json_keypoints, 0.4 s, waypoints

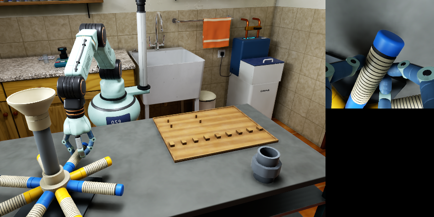R 600 -211 70, 9 -6 -99, 54 84 0, 27, tips 0 -30 147, 11 13 142, -8 15 141. Base. Camera 1371 -152 594, -85 29 -44, 33 94 -2
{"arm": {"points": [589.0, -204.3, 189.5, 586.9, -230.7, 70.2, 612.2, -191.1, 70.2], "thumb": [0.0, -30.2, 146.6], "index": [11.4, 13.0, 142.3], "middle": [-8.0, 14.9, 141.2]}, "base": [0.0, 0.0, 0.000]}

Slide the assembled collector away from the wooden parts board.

{"arm": {"points": [584.7, -202.0, 201.7, 572.2, -244.6, 82.3, 618.3, -172.5, 82.4], "thumb": [0.0, -49.7, 146.5], "index": [37.7, 24.1, 146.2], "middle": [-35.7, 27.2, 145.4]}, "base": [-0.1, 0.0, 0.000]}
